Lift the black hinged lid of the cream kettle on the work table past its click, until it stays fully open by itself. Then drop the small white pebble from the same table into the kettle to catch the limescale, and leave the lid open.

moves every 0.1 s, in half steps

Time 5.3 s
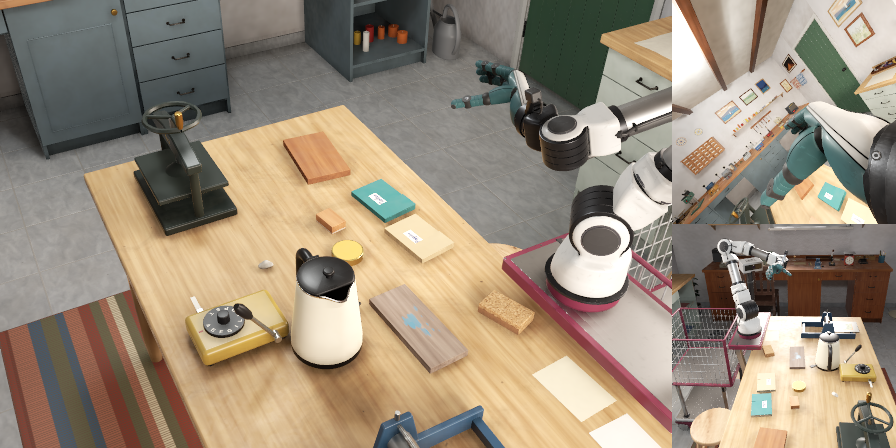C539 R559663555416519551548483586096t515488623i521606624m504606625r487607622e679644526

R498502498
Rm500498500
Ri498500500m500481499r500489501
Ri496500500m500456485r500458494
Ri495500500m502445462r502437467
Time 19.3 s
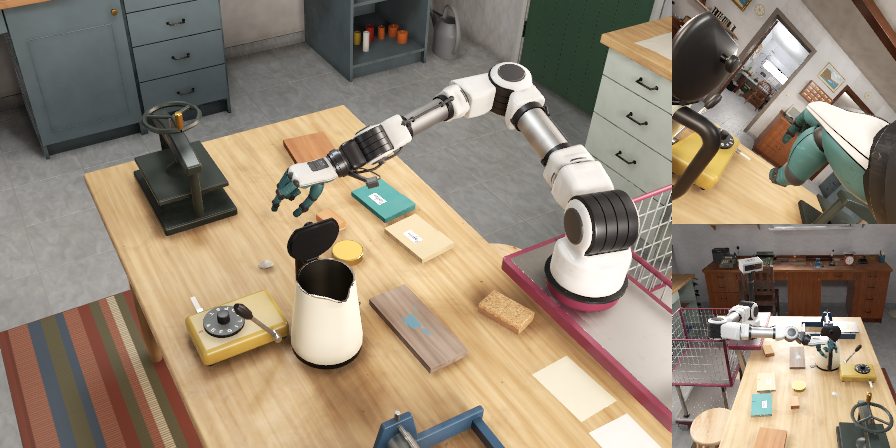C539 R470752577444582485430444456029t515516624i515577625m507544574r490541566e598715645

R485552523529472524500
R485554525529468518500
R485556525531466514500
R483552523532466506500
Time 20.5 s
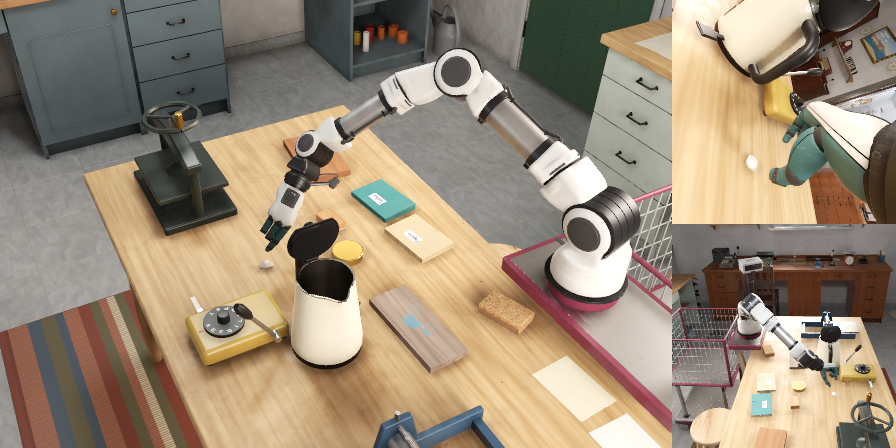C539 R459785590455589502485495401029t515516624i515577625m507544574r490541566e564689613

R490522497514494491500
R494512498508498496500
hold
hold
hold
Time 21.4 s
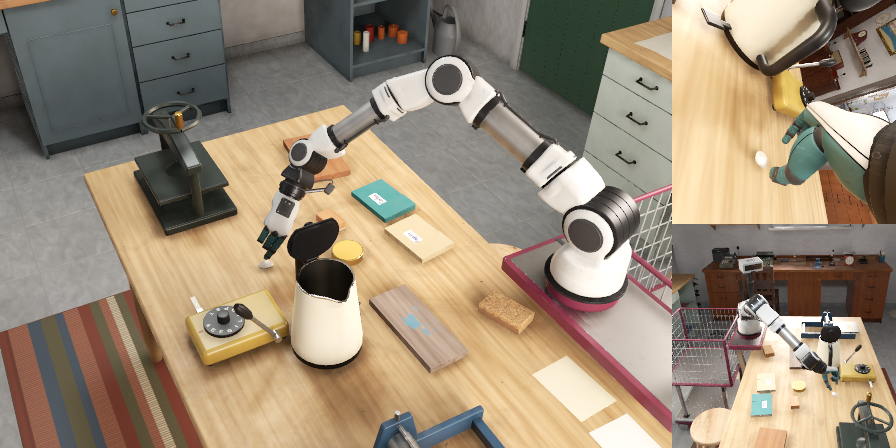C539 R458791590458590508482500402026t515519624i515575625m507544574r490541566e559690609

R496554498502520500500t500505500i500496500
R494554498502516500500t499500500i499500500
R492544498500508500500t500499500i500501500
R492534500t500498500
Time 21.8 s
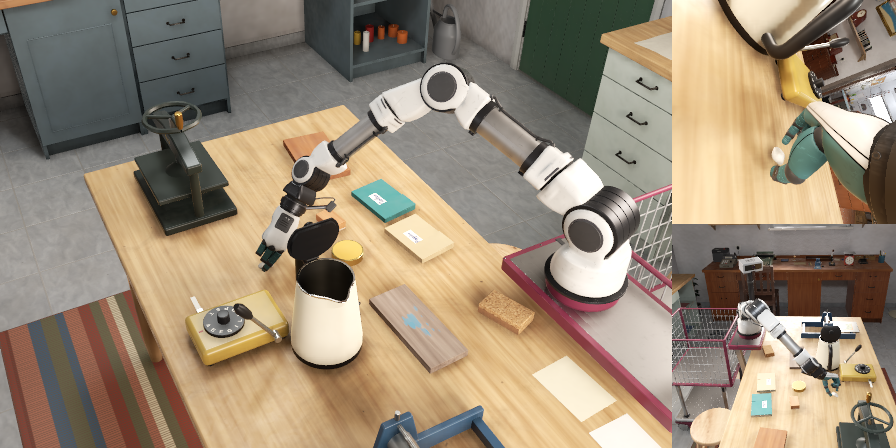C539 R456802590459591512472500404025t515519624i515574625m507544574r490541566e557696610

R492526500
R494518500
R496512500
hold
hold
Rt501505500i500496500
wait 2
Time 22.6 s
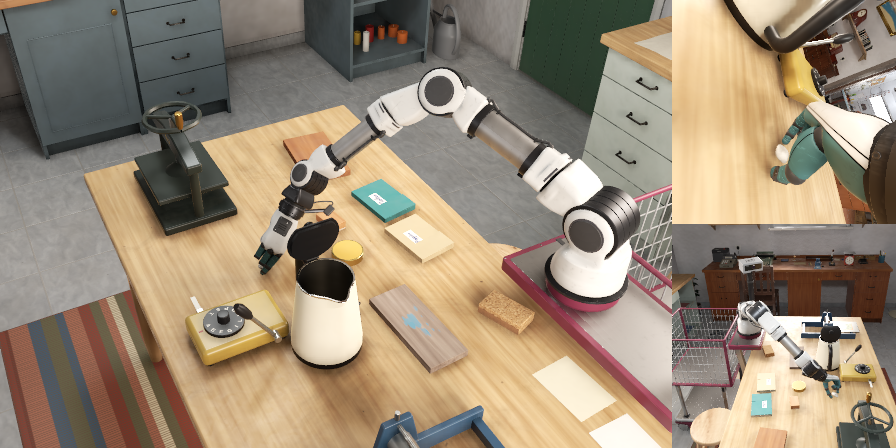C539 R455803590459590512472500404023t514520624i515574625m507544574r490541566e556699611

Rt501505500i500495500
Rt501505500
hold
Rt502505500i501494500
Rt502505500
Rt502506500i501494500
Rt502506500i501493500
Rt502506500i501493500
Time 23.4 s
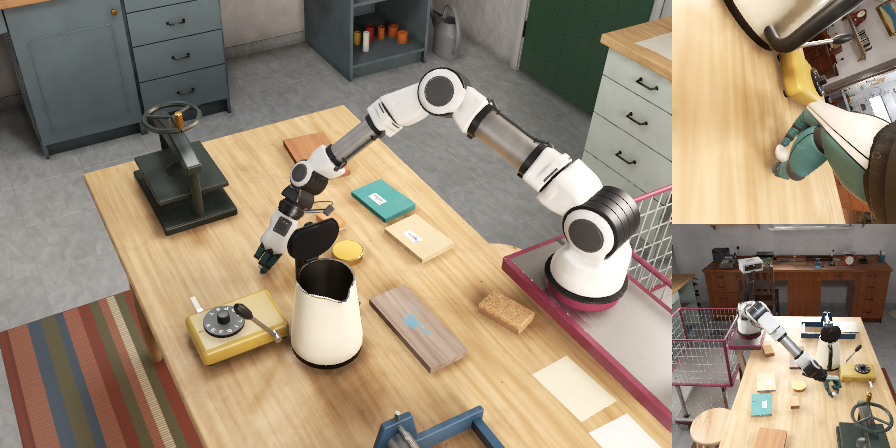C539 R455803590459590512473500404016t514526625i514571626m507544574r490541566e556699611

Rt501506500i501492500
Rt501506499i501490499
Rt501506500i501489499
Rt501501500i501492499
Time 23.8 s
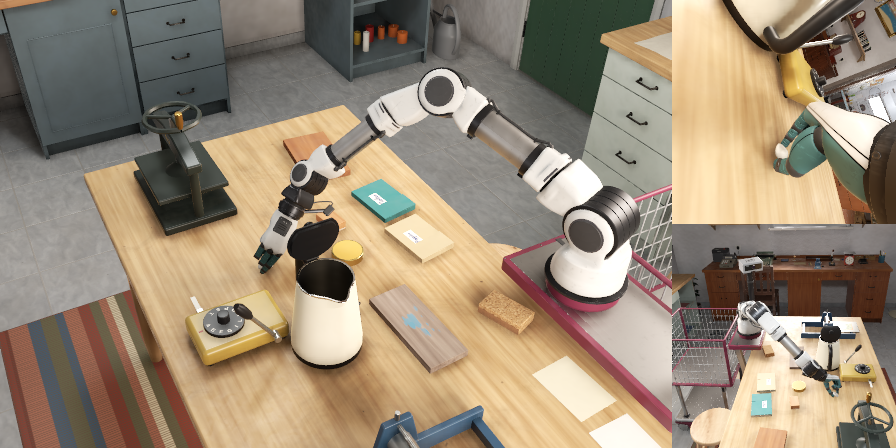C539 R455803590459590511473499404010t514531625i514569627m507544574r490541566e556699611

Rt501505498i502489497m499500499r500500499
Rt501509497i502485496m500500497r500500497
hold
Rt501508498m500500497r500500497
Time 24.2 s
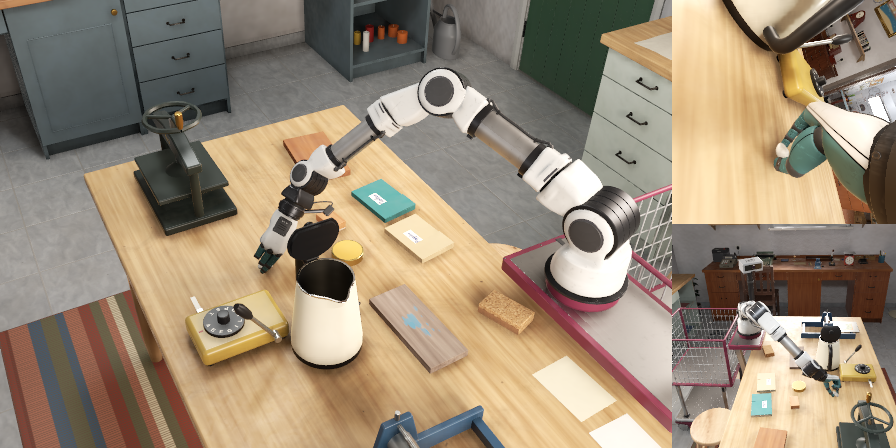C539 R455803590459590511473499404007t515533624i514568626m507544572r490541564e556699611

Rm500500497r500500497
Rm500500497
Rm500500497r500500497
hold
R500510502m500500497r500501497
R500500502
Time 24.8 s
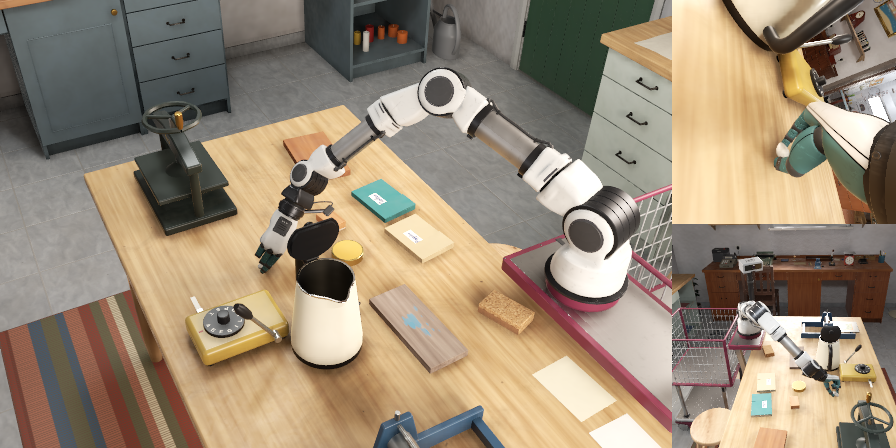C539 R455803590459590511473499404007t515533624i514568626m507544567r490541559e556699611

R500486502m500500497r500501498
R500458496t500506498i502489497m500501497r500501498
R501432490t500505499i501493499m500501499r500501500e515442479
R503414484502502500500t500505499i501494499m500500502r500500502e522430471
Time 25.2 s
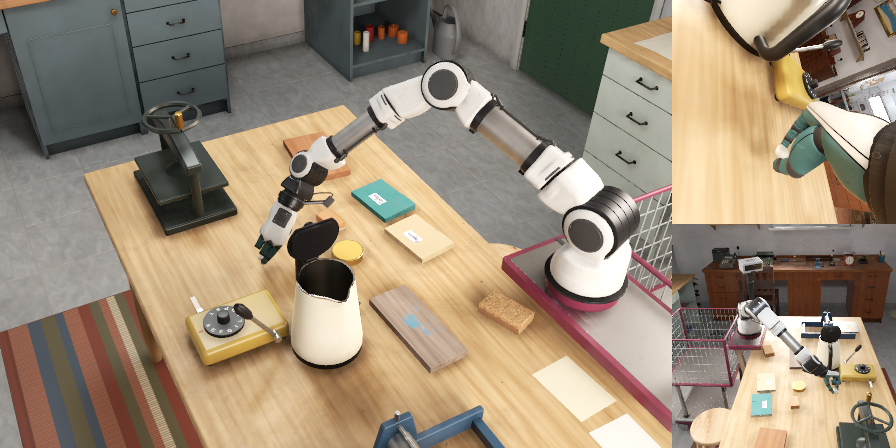C539 R455795589459590512472500404009t515531625i515564626m507545563r490542556e558692608

R503404478500502500500m500499503e526426469
R506398470498504500500m500499503r500499502
R508404464498504500500
R510402458498506500500
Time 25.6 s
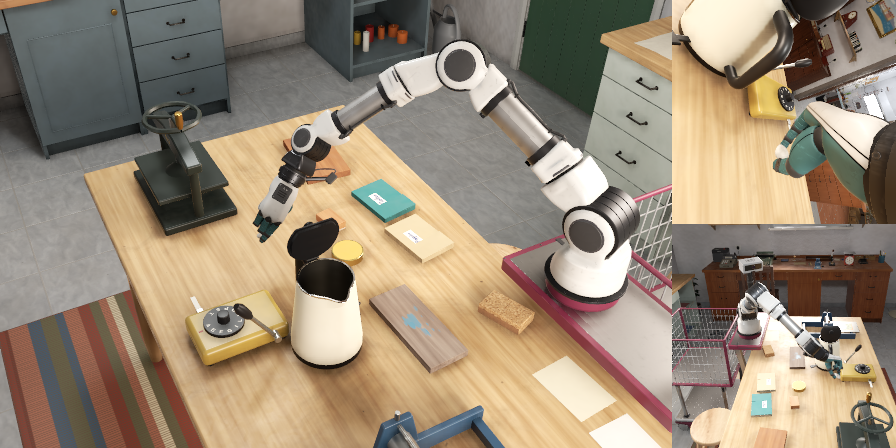C539 R457773584459590512470499405009t515530625i515565626m507544567r490542559e564676601

R512404455496506500500
R515412451496506500500
R515414447496508500500
R517414439496510500500
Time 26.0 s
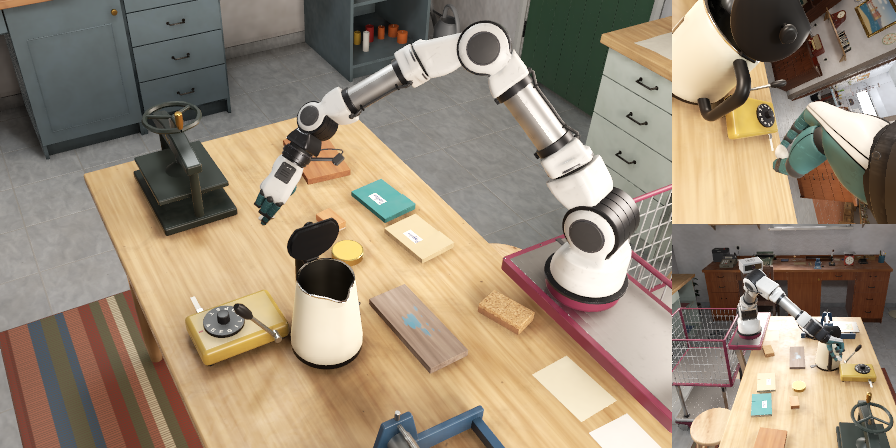C539 R460752573459591512465496407009t515530625i515565626m507544567r490542559e571662592

R521420437496510500500
R525422433496510502500
R530428429494512502500
R532434426494512500500
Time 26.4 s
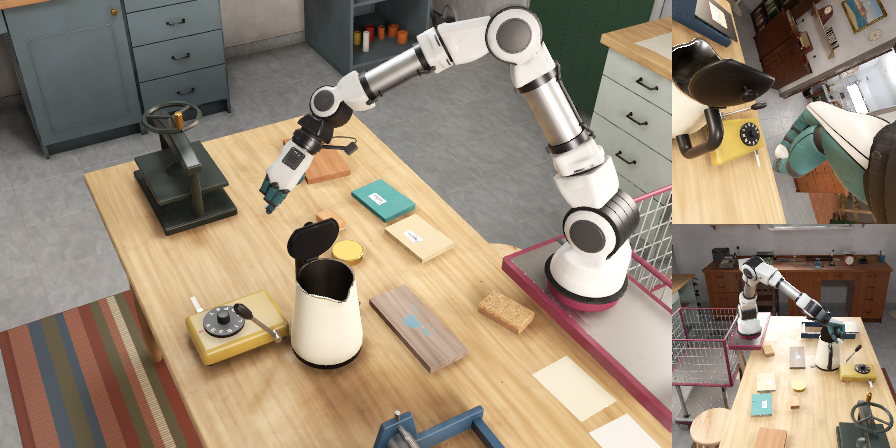C539 R466734560460591512457493410009t515530625i515565626m507544567r490542559e582650581

R534442426494514500500
R540450424492516502500
R546458422492516502500
R552472419492518502500t501508498r500500501
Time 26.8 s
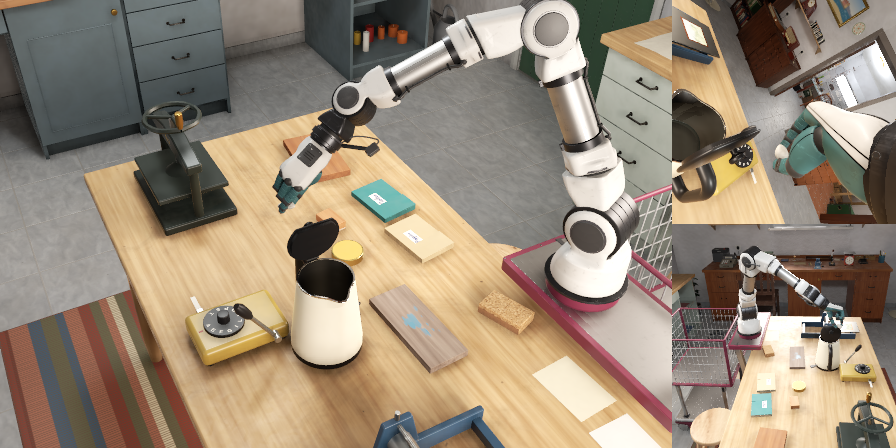C539 R475722543460591512447487416009t515530625i515565626m507544567r490542559e594640569

R556490419490520501500i501493498
R558516429488522501500t501510498i501492498m500501499r500500499
R555538443490522501500t500510497i501491497r500501498
R542554462492518500500t500511497i501490497m500501498
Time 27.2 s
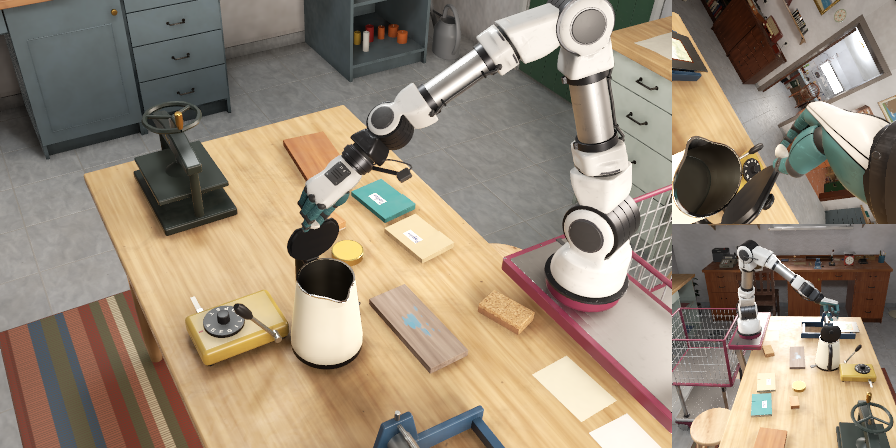C539 R488725528461591511434480428008t515531625i515565626m507544566r490542559e604636563

R525556483496512500500t500510497m500500497r500501498
R518554491496508500500t500509497r500501498
R514558495496508500500e455562626
R506574498496508502500e442576609
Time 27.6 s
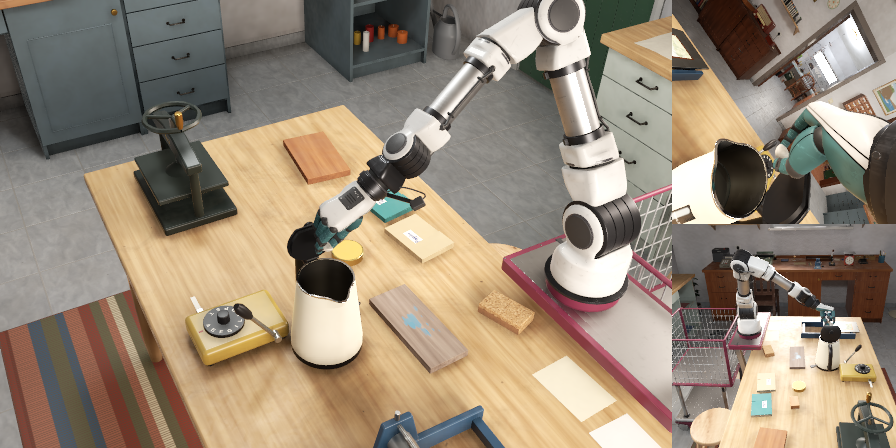C539 R493737526462592511428478434008t515531624i515564626m507544563r490543556e596646588

R498584504t500508498i501492498e435584597
R489584509t500507498i501493498
R487574509500500500500t501505499i501495499m500500502r500499502
R490554505t501506499m499500503
